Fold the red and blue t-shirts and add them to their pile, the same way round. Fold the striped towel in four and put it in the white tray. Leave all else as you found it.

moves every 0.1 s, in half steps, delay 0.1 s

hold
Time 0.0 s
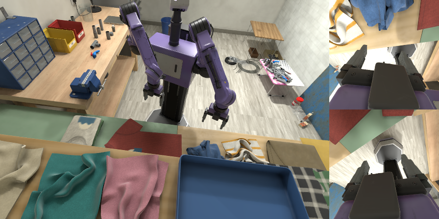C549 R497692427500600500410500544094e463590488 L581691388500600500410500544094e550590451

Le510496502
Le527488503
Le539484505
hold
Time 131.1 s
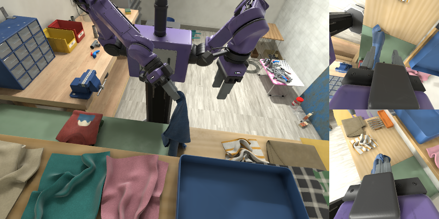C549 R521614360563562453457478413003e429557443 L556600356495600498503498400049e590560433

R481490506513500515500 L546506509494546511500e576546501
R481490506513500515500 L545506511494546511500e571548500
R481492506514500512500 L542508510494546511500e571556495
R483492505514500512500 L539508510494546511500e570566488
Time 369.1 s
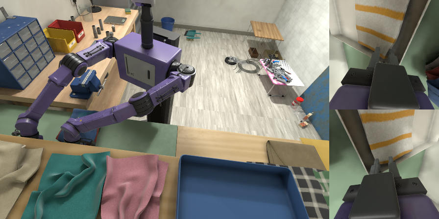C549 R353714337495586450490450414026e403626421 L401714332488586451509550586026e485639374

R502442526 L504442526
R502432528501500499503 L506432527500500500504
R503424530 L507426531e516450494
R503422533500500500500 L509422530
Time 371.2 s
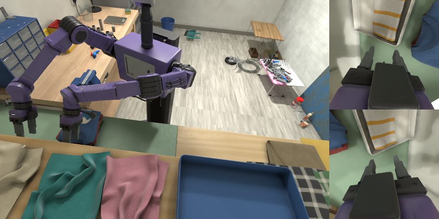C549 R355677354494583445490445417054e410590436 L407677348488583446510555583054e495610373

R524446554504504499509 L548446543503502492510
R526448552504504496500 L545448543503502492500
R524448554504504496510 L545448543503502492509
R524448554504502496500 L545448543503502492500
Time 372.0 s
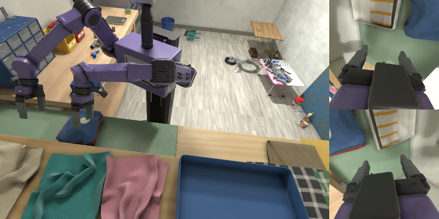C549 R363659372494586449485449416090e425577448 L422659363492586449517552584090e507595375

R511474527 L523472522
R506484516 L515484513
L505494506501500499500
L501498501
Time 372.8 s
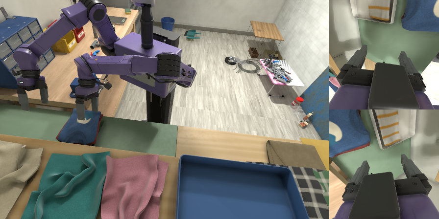C549 R365654378495586450484450415094e429574453 L427654367494586450519550584093e510591377

hold
hold
hold
hold
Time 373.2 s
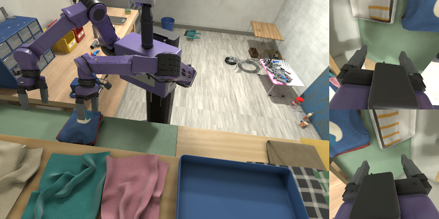C549 R365654378495586450484450415094e429574453 L427654367494586450519550584093e510591377

hold
hold
hold
hold
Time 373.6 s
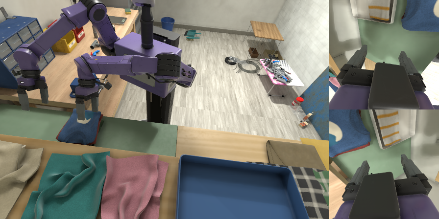C549 R365654378495586450484450415094e429574453 L427654367494586450519550584093e510591377

done
